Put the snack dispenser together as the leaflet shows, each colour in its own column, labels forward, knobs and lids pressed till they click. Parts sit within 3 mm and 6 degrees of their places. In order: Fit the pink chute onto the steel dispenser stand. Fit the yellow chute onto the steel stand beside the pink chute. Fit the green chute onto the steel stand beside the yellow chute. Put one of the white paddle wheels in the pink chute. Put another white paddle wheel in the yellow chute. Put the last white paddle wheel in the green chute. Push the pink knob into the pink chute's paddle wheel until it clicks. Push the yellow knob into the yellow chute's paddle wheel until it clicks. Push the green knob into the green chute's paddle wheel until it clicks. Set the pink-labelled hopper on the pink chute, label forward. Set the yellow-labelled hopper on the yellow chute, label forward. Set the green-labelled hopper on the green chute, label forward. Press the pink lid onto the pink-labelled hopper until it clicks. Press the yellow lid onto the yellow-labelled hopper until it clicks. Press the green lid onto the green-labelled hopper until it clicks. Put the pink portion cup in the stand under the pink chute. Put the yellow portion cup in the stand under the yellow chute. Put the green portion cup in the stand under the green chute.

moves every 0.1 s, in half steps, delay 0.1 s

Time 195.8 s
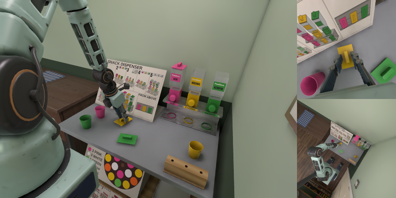C528 R469617415520594528579501438034e439470366

R500502500500500500500
hold
hold
R500500500
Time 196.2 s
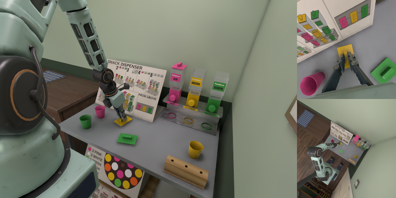C528 R469617415520594527579501438013e439470367

R500486500
R500460500
R500430502500498500500
R500404502
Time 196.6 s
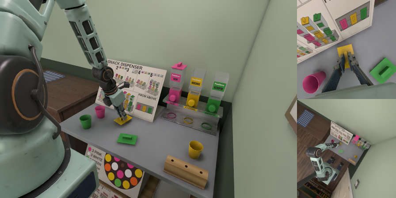C528 R469609415520594528579501439013e436464362

R500386500500498500500
R498378502500498500500e440444421
R498378502500498500500
R498376504500498498500
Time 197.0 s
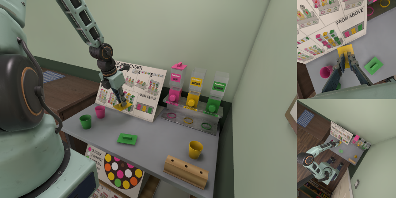C528 R468587415519594529580502440013e426452345

R502376502500498498500
R502378500498496500500
R510378501498496500500
R520378502
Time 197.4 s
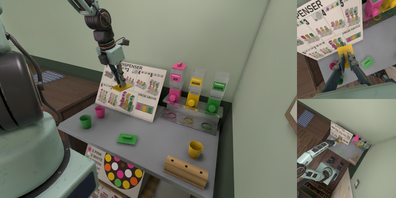C528 R469560415518594529582502443013e426443328

R538386504500498498500
R560396505500496498500e531484471
R586418505500494500500
R606448506500494500500
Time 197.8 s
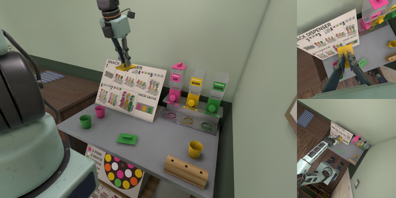C528 R479536415518594530583502445013e433439321

R620474507500494498500
R626490508500496498500
R624498508500496498500e537524562
R624498506500494498500e545526563
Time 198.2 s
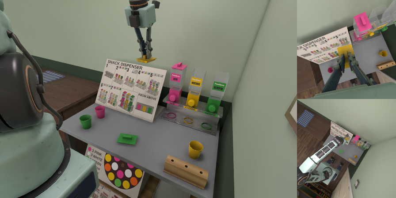C528 R504531417516594530585502448013e441443332

R624498506e556528560
R624498506502496498500e564532555
R624500506502494498500e573538552
R624500506502494498500
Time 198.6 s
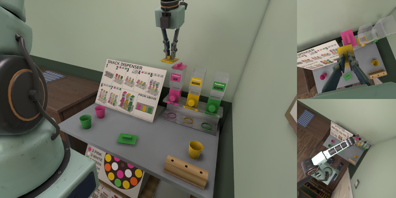C528 R531531419515594530588501452013e455450346

R618504505500496498500
R610514504500496498500
R588522504502496498500
R556528502
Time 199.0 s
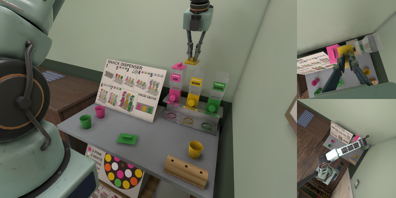C528 R557534420514594531589502455013e473460353

R528524501502498498500
hold
hold
hold
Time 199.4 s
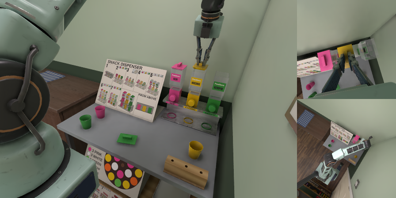C528 R561537421514594532590502456013e476462354

hold
hold
R500502500
R500504502
R502508504
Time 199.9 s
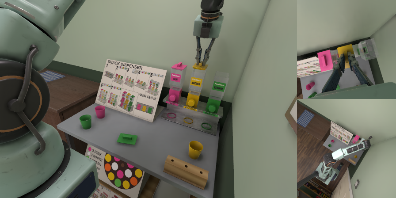C528 R561537421514594532590501456013e476463354

R502508504498500500500
R502508502
R502510502
R500512500
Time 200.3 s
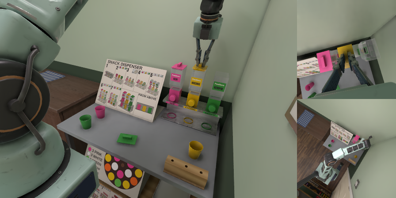C528 R561539421514594531590501456013e477464355

R500512500
R500510500
R500510500
R500512500
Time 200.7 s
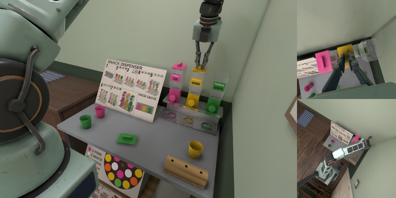C528 R561541421514594531590501456013e477464355

R500512500
R500516500e497508508
R500520500
R500524500
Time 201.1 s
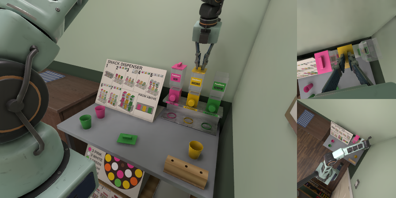C528 R561542421515594532590501456013e476465356

R500528500
R500534500
R502502502
R502502502498500502500
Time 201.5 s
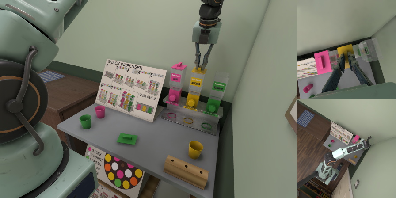C528 R561542421515593533590501456013e476464356

hold
hold
hold
hold
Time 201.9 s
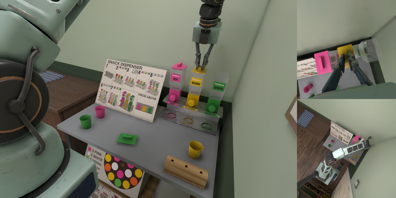C528 R562542422515594532590501456013e476464356

R498504498498500502515
hold
hold
hold
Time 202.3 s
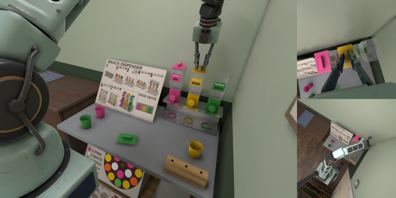C528 R561542421514594531590501456027e477465356

hold
hold
R498476498500502500506
R493454493502502500500
R466452480502504502500
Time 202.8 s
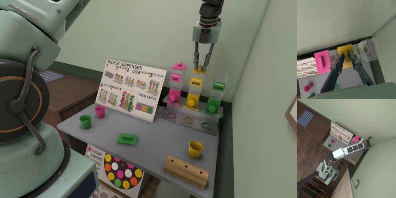C528 R561539421514594531590501455033e476463354

R436474463497508506500
R414510454495512508500
R407544452495514510500e434462475
R407564450493514511500e442470480
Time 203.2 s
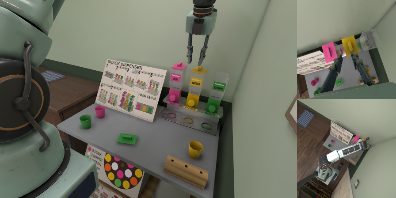C528 R547537413513595529586504450034e463453347

R407568450493516513500e452476481
R405570449492522517500
R407570450490526521500
R409570452487530525500
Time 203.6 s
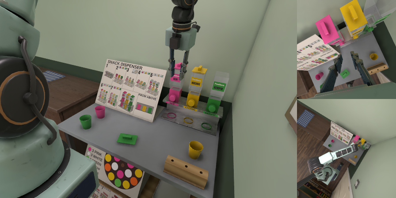C528 R524554400505597522576511435034e453448343

R409570452485534527500
R407570452485540530500
R407572452482544534500e489518527
R411578452482548536500e498530540
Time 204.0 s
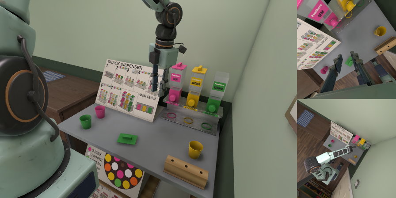C528 R506567391491599513554516418034e450450346

R416584457482550538500e511538549
R426594464482550538500e529552562
R441602471482550538500e545566569
R454606479482548534500e557580571
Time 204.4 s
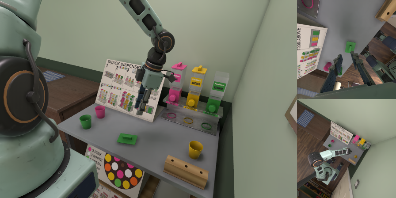C528 R489586382467594506516512402034e455461359

R469598487487540531500e562582559
R481580492491530523500e553572544
R494554497494520513500
R498526498497510506500
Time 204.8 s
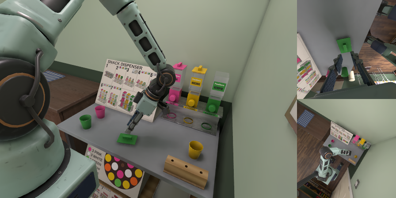C528 R483606380450586509486502401034e466476369

R500508500
hold
R500500500500500500500
R500504500
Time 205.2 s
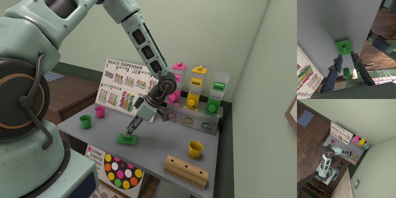C528 R483607380449586509485501401034e466477369

R498522504498500500500
R495540508
R493542505
R494530501
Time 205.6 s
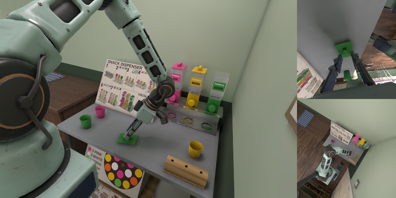C528 R482614381449586508485500401034e468482372

R496514500
hold
R500502500
hold
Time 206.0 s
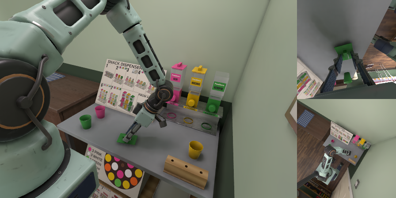C528 R481616381449586508485501401034e468483372

R500500500
hold
R500500500500500500466
hold
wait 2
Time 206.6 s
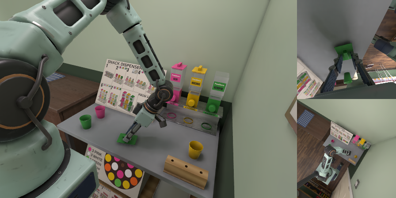C528 R482616381449586508485501401017e468483372

hold
hold
R500486500
R500460500
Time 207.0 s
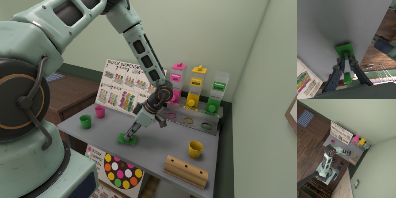C528 R481616381449586508485500401013e468483372

R504430500500502500500e474450477
R510404501500506500500e469436466
R518390502500514500500
R532386504500522502500
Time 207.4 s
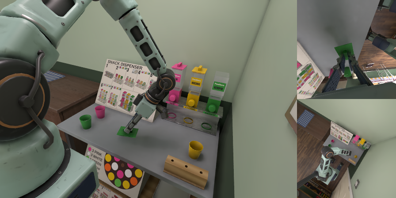C528 R484596381451586511479501402013e462469364

R548386503500532502500
R562394503498542502500
R576400502500552502500e501458452
R586410505500558502500
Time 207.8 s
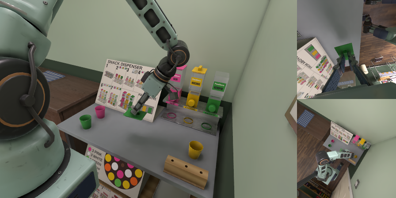C528 R496573381456586525452500412013e462456352

R596418509500562502500
R601424513500564500500
R603428517500562500500
R604430524502558500500
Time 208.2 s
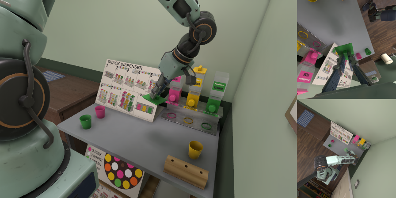C528 R517556384470586541418499443013e463452346

R606434528502556500500e508504505
R605438534500552498500
R605440538500550498500
R604442540502548498500
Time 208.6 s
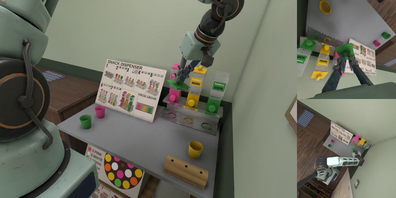C528 R537544390486586548403498474013e466454348

R606444542502548498500
R606448546502546498500
R607454548500546498500e535540532
R611462548500548498500e540550535
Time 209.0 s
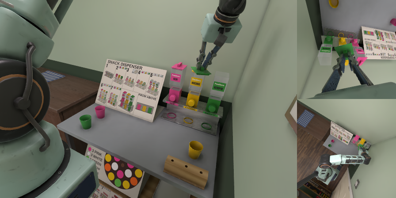C528 R560532400503586550400498509013e473461354

R604486546502546498500e543552529
R592514540504540496500e543554527
R569536530502530496500
R536544516502516498500
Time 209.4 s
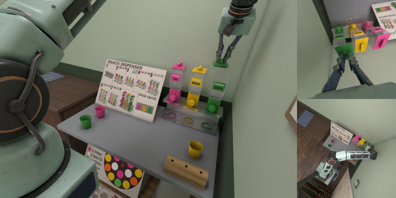C528 R581531409518587546408498539013e483472359

R513536507502506498500
R502518500500502498500
hold
hold
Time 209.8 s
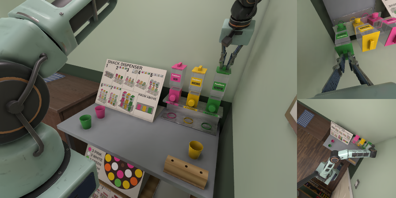C528 R584537410521586546410499544013e483474361

hold
R500502500
R500506500
R498508500
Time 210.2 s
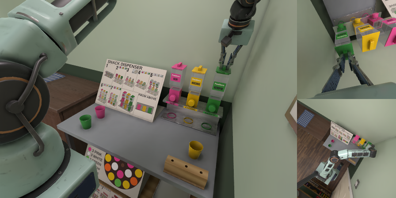C528 R584538410521586546410499544013e483474361

R498508500502500500500
R498508500
R498510500
R500512502
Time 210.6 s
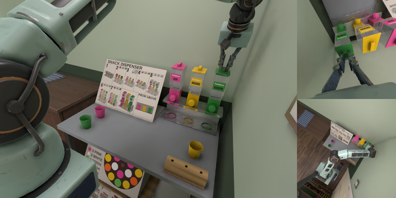C528 R583540410521586546410498544013e483474361

R500512502
R500512500
R500512500
R500512500
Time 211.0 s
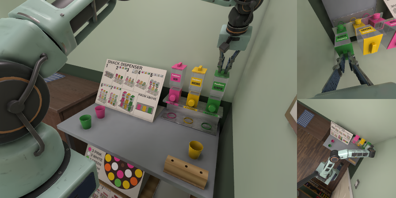C528 R584542410522586547410499544013e483475361

R498516500
R498520500
R500524502
R500528502
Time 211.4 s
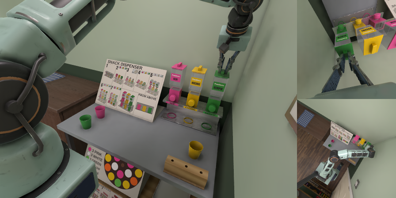C528 R584542410522585547410499544013e483475361

R498534502
R502502502
R502502502
hold
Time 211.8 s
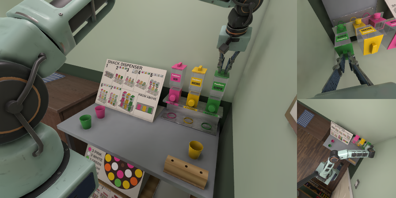C528 R584542411521586547410498544013e483475361

hold
hold
hold
R498504500500500502515
hold
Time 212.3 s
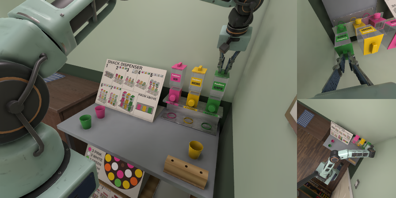C528 R584542411522586547410498544013e483475361

R498502500
hold
R500502500498500500500
hold
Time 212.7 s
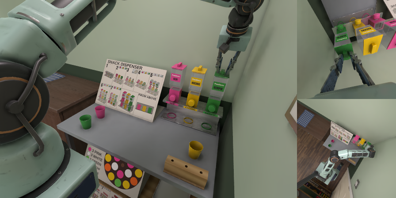C528 R583542410521586547410498544028e483474361

hold
R498476496500500500540
R491454493500498496540
R458454495496480483540
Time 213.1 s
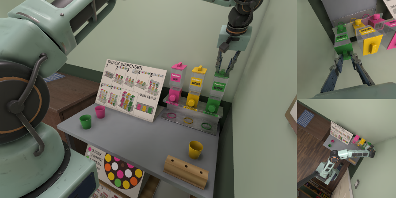C528 R583539410521586547410499544037e481472360

R419478501489462469500e403448499
R392502508486454462500e378444495
R381522507484452460500e377446480
R381534505484452462500e387450465
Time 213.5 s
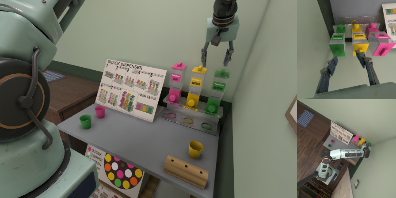C528 R562537410529582548404526513072e458460357

R381538507484454464500e400454455
R380540509482456464500e413460452
R380542509480456464500e421466449
R381540507478458465500e429472450
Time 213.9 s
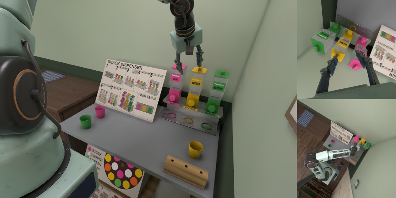C528 R536545412536579550418552478072e438451346

R381540507474458465500e435480453
R382540509474460465500e440486457
R384540509476460465500e450490460
R393538506475464467500e468490464
